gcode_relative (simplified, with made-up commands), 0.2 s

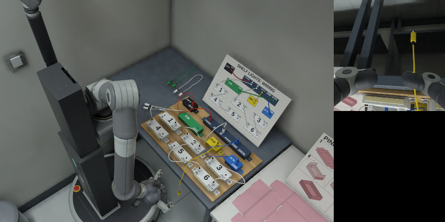R 75 -458 827, 61 -23 -75, 27 96 -7, 30, tips 0 -28 158, 30 125 157, 0 25 160, -30 125 157. Base. Camera -321 -952 2187, 40 50 -76, 78 -63 0

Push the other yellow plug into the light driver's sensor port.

G91 G1 X1.6 Y5.2 Z-16.2 A1.7 B-1.6 C8.1 S29.6
